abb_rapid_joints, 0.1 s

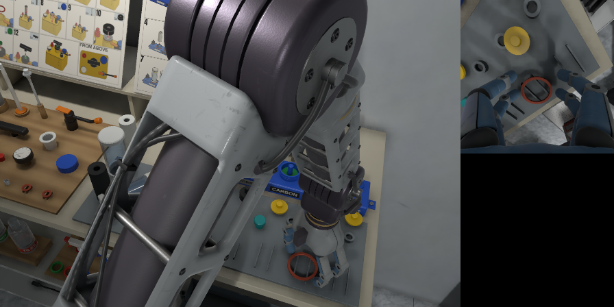R joints 24 34 120 -3 24 109, 728 -199 32, 4 -4 -100, -64 -77 0, 64, tips 18 -40 147, 18 40 146, -18 40 147, -18 -40 147. Torso joints 392. Camera 287 -162 748, 66 21 -72, 32 -95 2
MoveAbsJ [23.8,33.6,120.2,-2.7,23.5,108.5], vmax, fine, tool0;
g_MoveTo 64.5;
Set_thumb [18.4,-40.3,146.6];
Set_index [18.4,40.2,146.2];
Set_middle [-18.4,40.2,146.8];
Set_ring [-18.4,-40.0,146.6];
Set_torso [391.5];

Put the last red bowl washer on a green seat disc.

MoveAbsJ [23.8,33.6,120.3,-2.8,23.3,108.6], vmax, fine, tool0;
g_MoveTo 61.6;
Set_thumb [18.4,-37.8,146.6];
Set_index [18.4,37.7,146.2];
Set_middle [-18.4,37.7,146.8];
Set_ring [-18.4,-37.5,146.6];
